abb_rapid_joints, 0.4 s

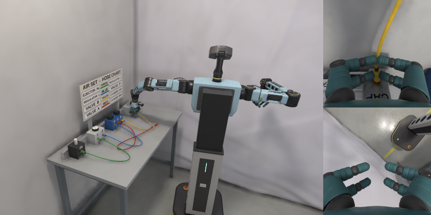R joints 90 104 -86 129 -88 93 84, 318 -410 240, 0 0 -100, -50 87 0, 26, tips 19 -21 109, 19 22 109, -19 21 109, -19 -21 109. L joints 73 82 -115 52 -63 56 129, 320 679 31, 0 0 -100, -97 23 0, 0, tips 19 6 107, 19 -7 107, -19 -11 107, -19 10 106. Torso joints 803. Base. Camera -1480 145 971, 90 14 -42, 17 -98 4
T_ROB_R: MoveAbsJ [90.3,104.5,-86.3,128.7,-87.6,93.1,84.5], vmax, fine, tool0;
T_ROB_R: g_MoveTo 26.2;
T_ROB_R: Set_thumb [18.6,-20.9,109.2];
T_ROB_R: Set_index [18.6,21.5,109.2];
T_ROB_R: Set_middle [-18.6,21.1,109.0];
T_ROB_R: Set_ring [-18.6,-20.8,109.1];
T_ROB_L: MoveAbsJ [72.6,81.6,-115.4,52.3,-62.8,55.8,129.4], vmax, fine, tool0;
T_ROB_L: g_MoveTo 0.0;
T_ROB_L: Set_thumb [18.7,6.4,106.8];
T_ROB_L: Set_index [18.6,-7.4,107.3];
T_ROB_L: Set_middle [-18.6,-11.4,106.9];
T_ROB_L: Set_ring [-18.6,10.3,106.4];
Set_torso [803.4];
Set_base [0.0,0.0,0.0];

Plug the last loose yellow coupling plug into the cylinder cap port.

T_ROB_R: MoveAbsJ [90.3,104.3,-86.3,128.7,-87.6,93.2,84.7], vmax, fine, tool0;
T_ROB_R: g_MoveTo 26.4;
T_ROB_R: Set_thumb [18.6,-21.6,109.4];
T_ROB_R: Set_index [18.6,21.5,109.3];
T_ROB_R: Set_middle [-18.6,21.0,109.1];
T_ROB_R: Set_ring [-18.6,-20.7,109.2];
T_ROB_L: MoveAbsJ [71.1,79.7,-115.3,48.3,-59.9,56.2,126.8], vmax, fine, tool0;
T_ROB_L: Set_thumb [18.7,-6.5,95.8];
T_ROB_L: Set_index [18.6,10.2,88.7];
T_ROB_L: Set_middle [-18.6,7.3,89.3];
T_ROB_L: Set_ring [-18.6,-7.5,89.4];
Set_base [0.0,0.1,0.0];
